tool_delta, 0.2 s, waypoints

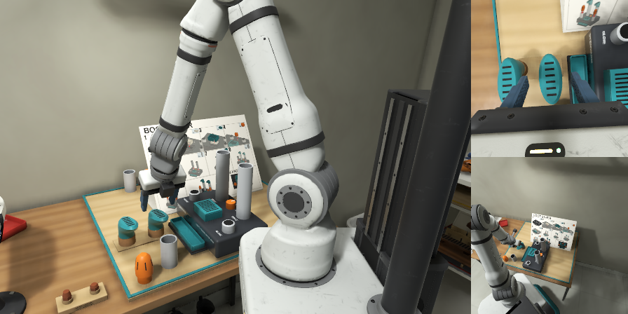R -196 441 807, -23 90 37, 85 0 53, 69. Base. Camera 574, 1 35 94, 100 -3 0

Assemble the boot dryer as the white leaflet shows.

R497501521500500499500 B500500500
